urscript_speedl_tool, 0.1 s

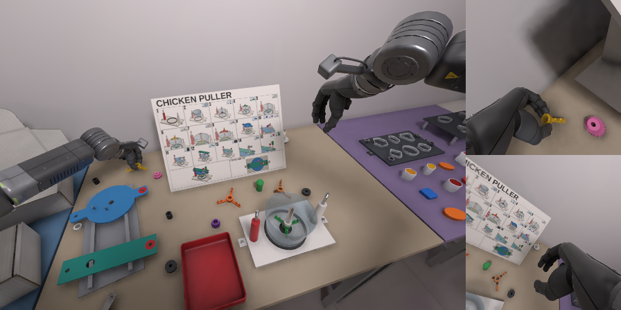R 223 262 418, 0 100 5, -10 -5 99, 24, tips 15 27 125, 24 67 125, 6 66 126, -10 40 66, -21 39 59. L -365 520 537, -1 100 5, 16 5 -99, 18, tips 15 -30 124, 24 -63 125, 7 -63 125, -10 -43 56, -22 -42 51. Base. Camera 548, 0 66 75, 100 0 0

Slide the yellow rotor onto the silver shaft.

speedl(in_tool([0.000, 0.000, 0.000, 0.00, 0.00, 0.00]), a=5) # right
rq_move(192) # right
set_thumb([0.000, 0.000, 0.000]) # right
set_index([0.000, 0.000, 0.000]) # right
set_middle([0.000, 0.000, 0.000]) # right
set_ring([0.000, 0.000, 0.000]) # right
set_little([0.000, 0.000, 0.000]) # right
speedl(in_tool([0.035, 0.199, -0.104, 0.01, 0.02, 0.39]), a=5) # left
rq_move(247) # left
set_thumb([0.000, 0.000, 0.000]) # left
set_index([0.000, 0.000, 0.000]) # left
set_middle([0.000, 0.000, 0.000]) # left
set_ring([0.000, 0.000, 0.000]) # left
set_little([0.000, 0.000, 0.000]) # left
set_base([0.000, 0.000, 0.00])
